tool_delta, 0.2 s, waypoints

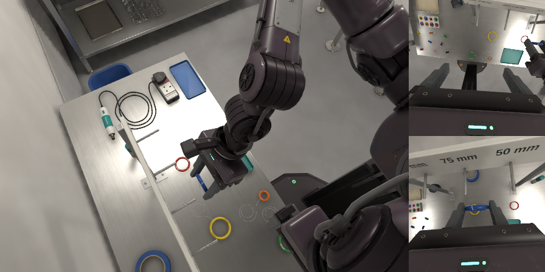R -8 585 144, -36 88 -31, -49 10 87, 49. L 134 428 -6, 0 100 0, -51 0 86, 110. Camera 1799, -1 92 40, 100 1 0

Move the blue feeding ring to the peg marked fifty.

R501531497500500500490 L500500500500500500500
